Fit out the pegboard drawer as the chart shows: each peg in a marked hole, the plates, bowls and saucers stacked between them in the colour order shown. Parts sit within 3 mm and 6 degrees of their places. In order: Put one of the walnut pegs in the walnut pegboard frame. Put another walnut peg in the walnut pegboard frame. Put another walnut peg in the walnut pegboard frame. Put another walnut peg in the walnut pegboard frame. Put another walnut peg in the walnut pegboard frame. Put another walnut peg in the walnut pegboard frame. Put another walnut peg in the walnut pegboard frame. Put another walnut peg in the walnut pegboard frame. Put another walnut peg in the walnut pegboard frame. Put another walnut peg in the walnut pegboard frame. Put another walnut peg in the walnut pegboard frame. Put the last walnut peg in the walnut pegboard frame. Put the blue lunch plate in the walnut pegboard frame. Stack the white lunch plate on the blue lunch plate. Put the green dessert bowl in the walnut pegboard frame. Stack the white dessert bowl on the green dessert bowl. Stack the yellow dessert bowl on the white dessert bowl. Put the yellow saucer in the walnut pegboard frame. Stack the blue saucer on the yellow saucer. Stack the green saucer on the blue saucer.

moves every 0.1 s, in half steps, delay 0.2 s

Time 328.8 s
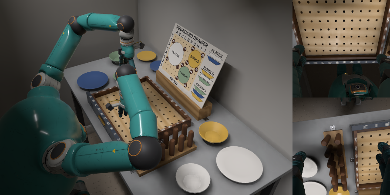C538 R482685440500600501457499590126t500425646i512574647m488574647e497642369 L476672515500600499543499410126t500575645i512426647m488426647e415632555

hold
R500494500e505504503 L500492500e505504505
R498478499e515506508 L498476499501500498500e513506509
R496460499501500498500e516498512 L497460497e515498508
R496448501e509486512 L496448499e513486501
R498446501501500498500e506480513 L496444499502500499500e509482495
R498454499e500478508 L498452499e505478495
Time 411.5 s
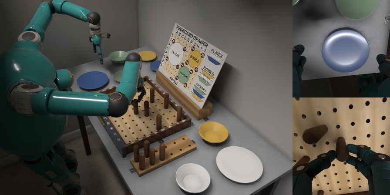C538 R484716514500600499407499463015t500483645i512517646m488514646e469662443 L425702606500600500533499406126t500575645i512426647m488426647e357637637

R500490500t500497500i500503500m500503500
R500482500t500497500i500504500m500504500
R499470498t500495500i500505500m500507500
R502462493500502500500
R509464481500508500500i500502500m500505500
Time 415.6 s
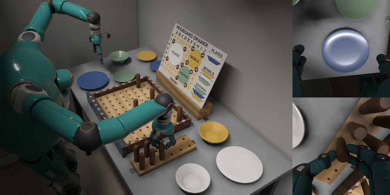C538 R514716439500600500408500539015t500484645i512517646m488515646e452657398 L425702606500600500533499406126t500575645i512426647m488426647e357637637

R494450522500488500500
R487452543500480500500i500486495m500486495
R478456566498474501500
R474458581500468500500
R470460591500466500500e525484541
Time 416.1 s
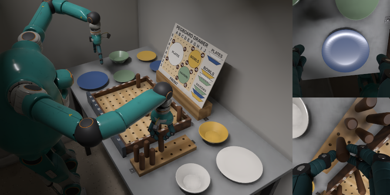C538 R512704444501600501405500531015t500484645i512517646m488516646e454653400 L425702606500600500533499406126t500575645i512426647m488426647e357637637

R471460593500466500500
R470460589500466500500
R473464584501468502500
R477470575501472502500t500518492
R480478565500476500500
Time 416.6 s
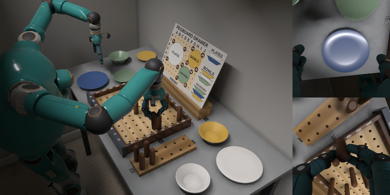C538 R505693468501600500400501501015t500484645i512517646m488516646e460650411 L425702606500600500533499406126t500575645i512426647m488426647e357637637

R483492552500478500500m500485494
R485512543500480500500
R488536532502480499500
R492556525502480499500
R496564516501482502500
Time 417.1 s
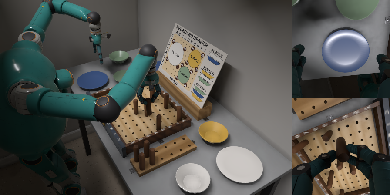C538 R500690484500600500402500478015t500484645i512517646m488516646e465649422 L425702606500600500533499406126t500575645i512426647m488426647e357637637

R496562509501486502500
R499554504500490500500
R498542501500494500500
R498528501502496499500
R500518500
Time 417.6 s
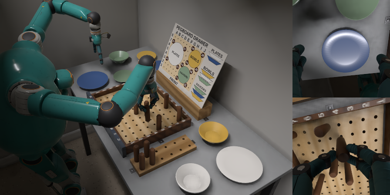C538 R499705488500600500407500464015t500484645i512517646m488516646e466657423 L425702606500600500533499406126t500575645i512426647m488426647e357637637

hold
hold
hold
R500500500
R500500500498500501500
R501502502496500501500
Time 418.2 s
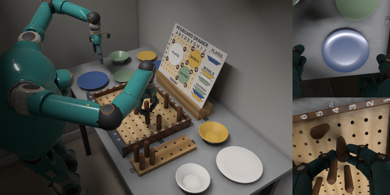C538 R499710488500600501407500462015t500484645i512517646m488516646e465659422 L425702606500600500533499406126t500575645i512426647m488426647e357637637

hold
R502502501497500503500i500485494
hold
R500502500497500503500
R500502500
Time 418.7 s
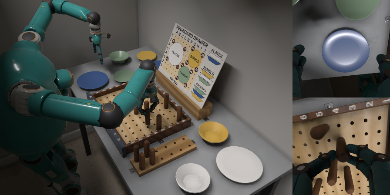C538 R499710489498600498407498462015t500484645i512517646m488516646e466659424 L425702606500600500533499406126t500575645i512426647m488426647e357637637

R501502502497500503500t500519492
hold
R501502502498500501500
R502506499
R500510500
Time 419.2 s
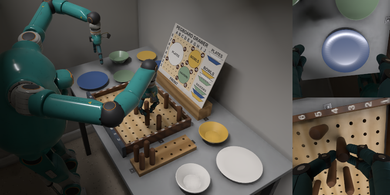C538 R499711489496600496408495462015t500484645i512517646m488516646e467659426 L425702606500600500533499406126t500575645i512426647m488426647e357637637

R500512500
R500512500
R500510500t500517492
R500510500
R500510500
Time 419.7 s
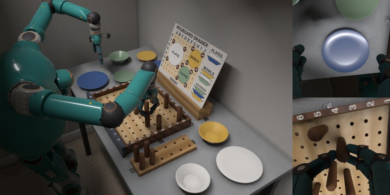C538 R499713489496600496407495462015t500484645i512517646m488516646e467660426 L425702606500600500533499406126t500575645i512426647m488426647e357637637

R500510500
R500510500
R500510500
R500508500
R500508500
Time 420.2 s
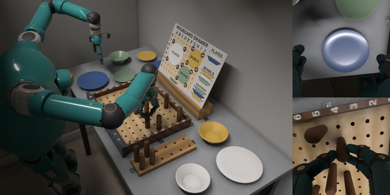C538 R499716489496600496407495462015t500484645i512517646m488516646e467661426 L425702606500600500533499406126t500575645i512426647m488426647e357637637

R500500500
hold
hold
hold
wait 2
R500500500t500509497i500492498m500492498
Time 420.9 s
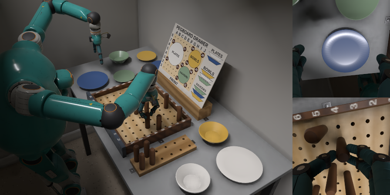C538 R499716489497600496407495462015t500484645i512517646m488515646e467661426 L425702606500600500533499406126t500575645i512426647m488426647e357637637

R500498500t500499500i500499500m500499500
Rt500499500i500501500m500501500
R500498500t500498500i500503500m500503500
R500490500t500497500i500504500m500504500
R500480500t500494500i500506500m500506500
R499466498500502500500t500494500i500505500m500505500
R500460494500506500500i500503500
R500464484500512500500
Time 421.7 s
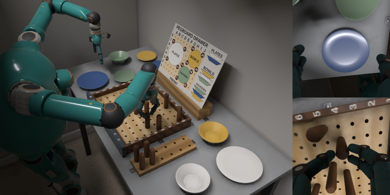C538 R499714489497600496407495462024t500479645i512521647m488520647e467660426 L425702606500600500533499406126t500575645i512426647m488426647e357637637

R500474469500518500500
R499484451502526499500
R497492435501532498500
R496496424501534498500
R497498420502536499500
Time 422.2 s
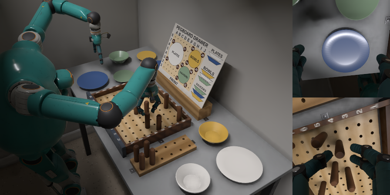C538 R499706482496600497403496476031t500475645i512524647m488523647e465656420 L425702606500600499533499406126t500575645i512426647m488426647e357637637

R497500420502536499500
R500502421501536498500
R498506422499536498500
R497510426499534498500
R497512435499530498500
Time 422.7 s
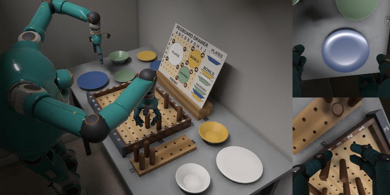C538 R498705461498600499400498509032t500475645i512524647m488523647e456654402 L425702606500600499533499406126t500575645i512426647m488426647e357637637

R498514447502526499500
R498520461502522499500
R499526473499518498500
R500532485
R501536496500504500500
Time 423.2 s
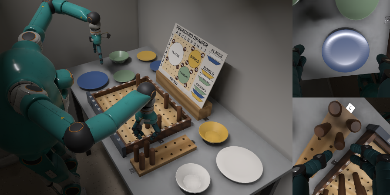C538 R497708445500600501406499535032t500475645i512524647m488523647e447652391 L425702606500600499533499406126t500575645i512426647m488426647e357637637

R500530500
R500518500
R500508500
hold
hold
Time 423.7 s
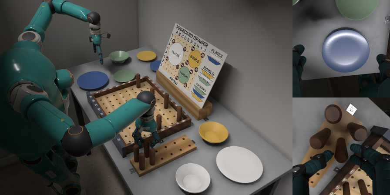C538 R497716443500600500408500540032t500475645i512524647m488523647e446654390 L425702606500600500533499406126t500575645i512426647m488426647e357637637

hold
R501498502t500508500i500491500m500495500
Rt500510500i500490500
Rt500505500i500495500m500495500
Rt500505500i500495500m500495500
Rt500505499i500496499m500496499
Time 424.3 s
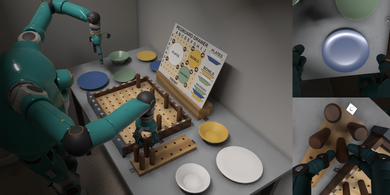C538 R497716443500600500408500540019t500482646i512517647m488520647e446654391 L425702606500600500533499406126t500575645i512426647m488426647e357637637

Rt500516494i500488496m500489496
Rt500518492i500487495m500487495
R500498500t500515493i500489496m500489496
R500490500t500514494m500488496
R500478500t500513495m500489496
R501458502t500512495
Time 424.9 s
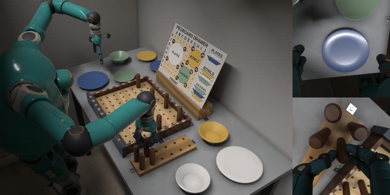C538 R497716443500600500408500540015t500485645i512515647m488518647e446654391 L425702606500600500533499406126t500575645i512426647m488426647e357637637

R499440504
R494434516
R487440530
R478450549
R472462565498500501500
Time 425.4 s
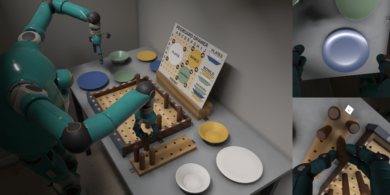C538 R497704445500600500408500540015t500484645i512515647m488518647e446650391 L425702606500600500533499406126t500575645i512426647m488426647e357637637

R462480583e534496541
R457492596
R455500603t500514494m500488496
R455506603
R455508601
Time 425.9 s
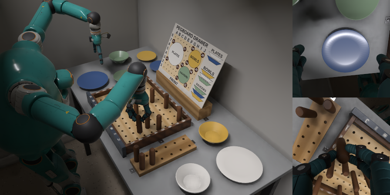C538 R488696464500600500408500540015t500484645i512515647m488518647e454649400 L425702606500600500533500406126t500575645i512426647m488426647e357637637

R455508601
R455506603
R455508603
R455508603499500498500t500515494i500488496m500487496
R453508604
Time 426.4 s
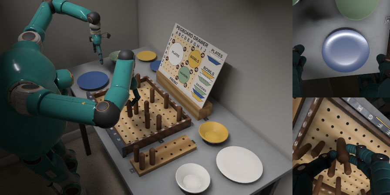C538 R476698492499600500408500540015t500484645i512515647m488518647e465652421 L425702606500600500533500406126t500575645i512426647m488426647e357637637

R455508603
R455508603i500489496
R455508601
R455508601
R456510599t500514494i500490496m500488495
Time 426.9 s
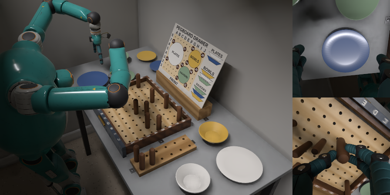C538 R464700520500600499408500540015t500484645i512515647m488518647e469654449 L425702606500600500533500406126t500575645i512426647m488426647e357637637

R460512591502498499500t500513495m500488496
R465516578
R471520564
R481524544
R488528526
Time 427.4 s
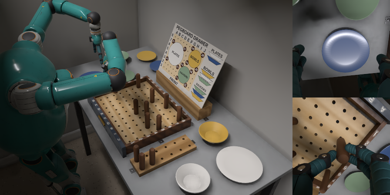C538 R453703546500600499408500539015t500484645i512515647m488518647e465655474 L425702606500600500533500406126t500575645i512426647m488426647e357637637

R494526510
R499518502
R500508500
hold
hold
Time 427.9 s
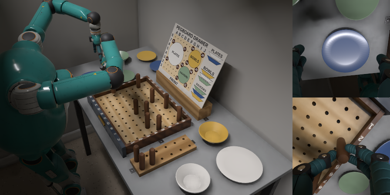C538 R451710553500600500408500539015t500484645i512514647m488518647e463658480 L425702606500600500533499406126t500575645i512426647m488426647e357637637

hold
hold
R502502499502500501500
hold
R501502498502500501500
R500500500502500501500
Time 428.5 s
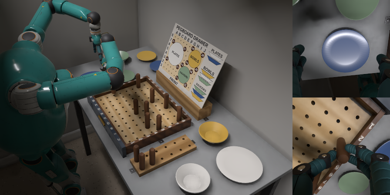C538 R451710552499600501408499539015t500484645i512514647m488518647e463658480 L425702606500600500533499406126t500575645i512426647m488426647e357637637

R500502500503500503500
R500502500503500503500
R502502499504500501500
hold
R499502498501500502500
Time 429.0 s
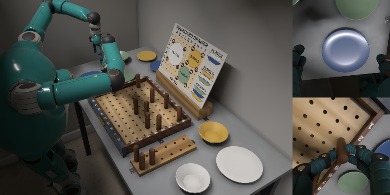C538 R451711552497600503408496539015t500484645i512514647m488518647e463659478 L425702606500600500533499406126t500575645i512426647m488426647e357637637

R499506498501500502500
R502510499
R500510500
R500510500
R500510500
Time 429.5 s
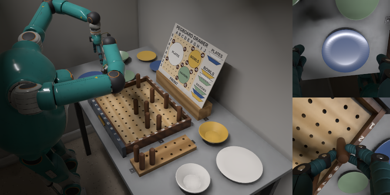C538 R451712552497600504408495539015t500484645i512514647m488518647e464660477 L425702606500600500533499406126t500575645i512426647m488426647e357637637

R500510500
R498510501
R498510501
R500510500
R500510500
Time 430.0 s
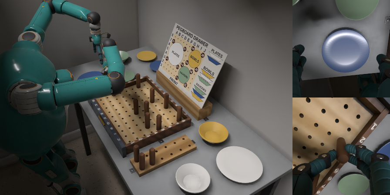C538 R451715552497600505408495539015t500484645i512514647m488518647e464662477 L425702606500600500533499406126t500575645i512426647m488426647e357637637

R500510500
R500500500
hold
hold
hold
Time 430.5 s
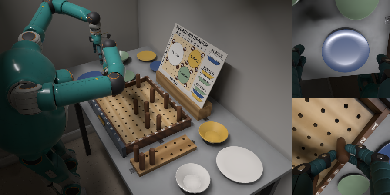C538 R451716552497600505408495539015t500484645i512514646m488518647e464662477 L425702606500600499533499406126t500575645i512426647m488426647e357637637

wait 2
R500498500t500513495i500492497m500489496
Rt500506498i500496499m500495499
Rt500499500i500501500m500501500
R500498500t500498500i500502500m500502500
R500490500t500497500i500503500m500503500
R500480500t500496500i500504500m500504500
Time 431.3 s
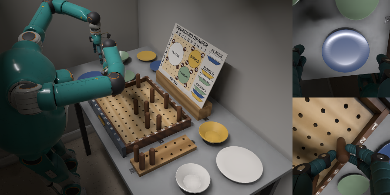C538 R451716552497600504408495539018t500483646i512516647m488519647e464662477 L425702606500600500533499406126t500575645i512426647m488426647e357637637

R501470498t500493500i500507500m500506500
R503464495m500503500
R509468481
R517478462t500499500
R528486441
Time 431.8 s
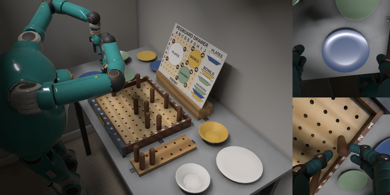C538 R451709551497600505408495539031t500475646i512522647m488525647e464659477 L425702606500600500533499406126t500575645i512426647m488426647e357637637

R535488422
R540492411498500499500
R543494404
R544496403
R544496403
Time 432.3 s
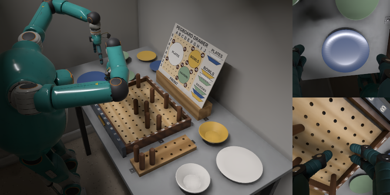C538 R460705532498600504408496539032t500475646i512523647m488525647e469657460 L425702606500600499533499406126t500575645i512426647m488426647e357637637

R544500401498500501500
R544500401
R544500403
R544500403498500501500
R544502403
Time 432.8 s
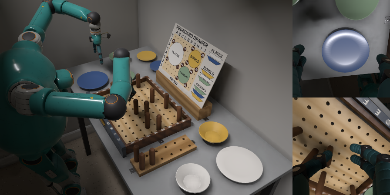C538 R471705505498600504408497539032t500475646i512523647m488525647e468657433 L425702606500600499533499406126t500575645i512426647m488426647e357637637

R544502403498500499500
R544502401
R544502403
R544504401498502501500
R544504403
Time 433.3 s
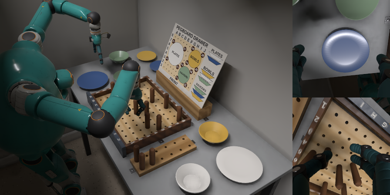C538 R483705479499600502408498539032t500475646i512523647m488525647e460655410 L425702606500600499533499406126t500575645i512426647m488426647e357637637

R546506403498500499500
R544506403
R542508408
R539510413
R534510425
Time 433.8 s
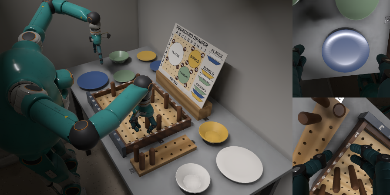C538 R495706452499600501408499539032t500475646i512523647m488525647e450652395 L425702606500600499533499406126t500575645i512426647m488426647e357637637

R529512436498500499500
R521516453
R514522467
R508530483
R503534495
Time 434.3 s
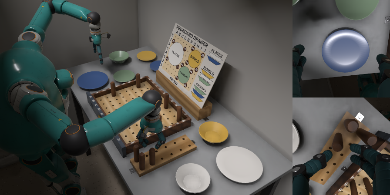C538 R503710435500600500408500539032t500475646i512523647m488525647e445652390 L425702606500600499533499406126t500575645i512426647m488426647e357637637

R500528500
R500518500
hold
hold
hold
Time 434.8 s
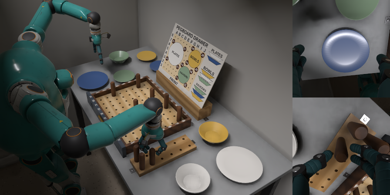C538 R503716433500600500408500539032t500475646i512523647m488525647e445654389 L425702606500600500533499406126t500575645i512426647m488426647e357637637

Rt500506500i500495500m500494500
R499498502
Rt500506500i500495500m500494500
Rt500506500i500495500m500494500
Ri500495500m500494500
Rt500506498i500496499m500495498
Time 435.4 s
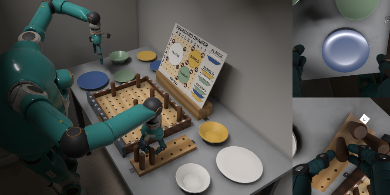C538 R503716434500600500408500539021t500481646i512519647m488519647e445654389 L425702606500600500533499406126t500575645i512426647m488426647e357637637

Rt500515493i500489495m500488495
R500498500t500522489i500484493m500484493
R500490500t500518492i500487495m500487495
R500478500i500486495m500486495
R501460502500498500500
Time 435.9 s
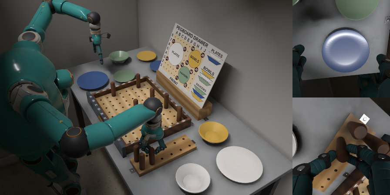C538 R503716433500600500408500539015t500484645i512517646m488516647e445654389 L425702606500600500533499406126t500575645i512426647m488426647e357637637

R498444509500496500500t500518492
R490440525500492500500e504478507
R481444544500486500500e510480514
R473454569500480500500e521488523
R466464588500478500500
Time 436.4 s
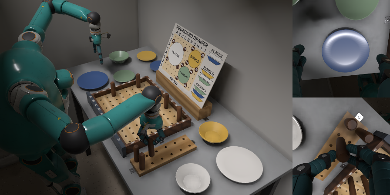C538 R502703437500600500406500535015t500484645i512517646m488516647e445650390 L425702606500600500533499406126t500575645i512426647m488426647e357637637

R460474600498476501500
R461474602500476500500
R459480602500476500500
R459482602500478500500
R460480604501478502500
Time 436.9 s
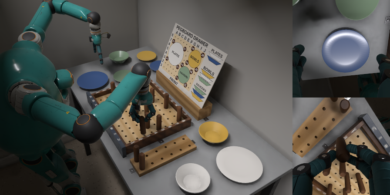C538 R492695462500600500401500514015t500484645i512517646m488516647e453649399 L425702606500600500533499406126t500575645i512426647m488426647e357637637

R459480602501476502500
R459482602500476500500e533482578
R459482602500478500500e528470580
R460482600500478500500e523478585
R463486593500478500500e518490584
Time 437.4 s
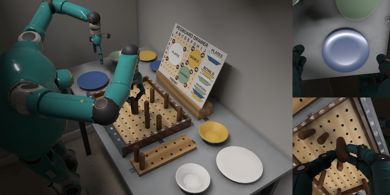C538 R481690490500600499400500493015t500484645i512517646m488516647e463649418 L425702606500600500533500406126t500575645i512426647m488426647e357637637

R468498581502480499500
R471516570502482501500
R478534556501482502500
R483548546500482500500
R488562532502486499500
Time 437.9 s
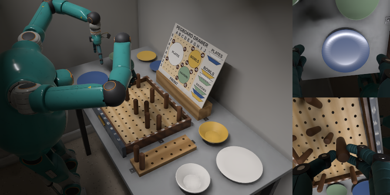C538 R472690513500600500403500474015t500484645i512517646m488516647e468646439 L425702606500600500533499406126t500575645i512426647m488426647e357637637

R491568519502488499500
R496560507
R499548502500496500500
R498532501
R501518502502498499500
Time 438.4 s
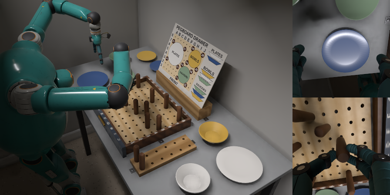C538 R470706519500600500407500464015t500484645i512517646m488516647e469655446 L425702606500600500533499406126t500575645i512426647m488426647e357637637

R500508500
hold
hold
hold
hold
R500500500498500501500
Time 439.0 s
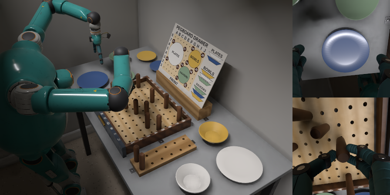C538 R470710519500600500407500463015t500484645i512517646m488516647e469657446 L425702606500600500533499406126t500575645i512426647m488426647e357637637

R502500499
R502500501499500502500
R502502501497500503500
R500502500497500503500
R500502500497500503500
R502502501
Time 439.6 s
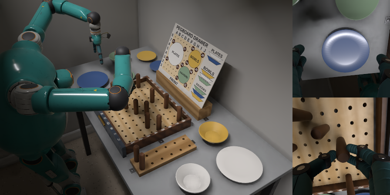C538 R470710519498600498407498463015t500484645i512517646m488516647e469657447 L425702606500600500533499406126t500575645i512426647m488426647e357637637

R502502501499500502500
R502502499499500502500
R500502500499500502500
R500506500t500517493
R500508500
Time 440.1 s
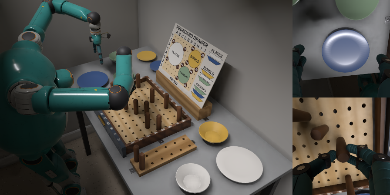C538 R471711519496600496407495463015t500484645i512517646m488516647e469658448 L425702606500600500533499406126t500575645i512426647m488426647e357637637

R500510500
R500510500
R500510500
R500510500
R500510500
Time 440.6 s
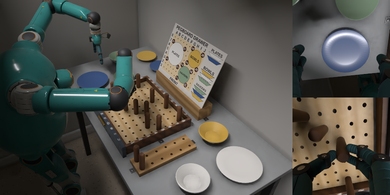C538 R471713519495600496407494463015t500484645i512517646m488516647e469659448 L425702606500600500533499406126t500575645i512426647m488426647e357637637

R500510500
R500510500
R500510500
R500508500
R500508500
